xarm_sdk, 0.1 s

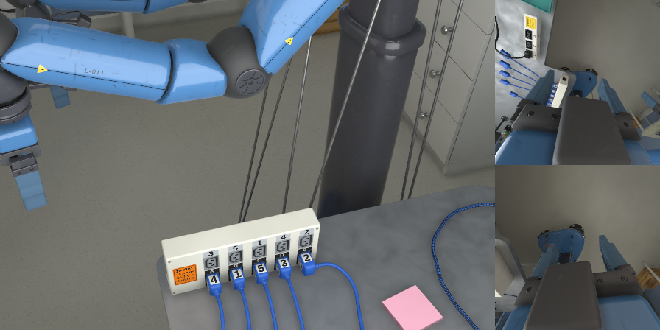R 479 -283 200, -2 0 -100, -2 -100 0, 80. L 622 77 340, 3 -4 -100, -11 -99 4, 85. Base. Camera 687 729 938, -39 -59 -70, -83 55 0
right.set_servo_cartesian([479.0, -282.8, 200.0, -179.9, 0.9, -1.2])
right.set_gripper_position(721)
left.set_servo_cartesian([621.5, 76.8, 339.5, 177.7, -1.9, -6.2])
left.set_gripper_position(773)
base.move(0.0, 0.0, 0.0)

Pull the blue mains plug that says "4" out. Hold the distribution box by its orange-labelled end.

right.set_servo_cartesian([475.2, -247.7, 198.6, -179.8, 2.0, -2.2])
right.set_gripper_position(615)
left.set_servo_cartesian([604.4, 89.9, 318.1, 174.7, -4.9, -14.0])
left.set_gripper_position(411)
base.move(-0.1, 0.0, 0.0)
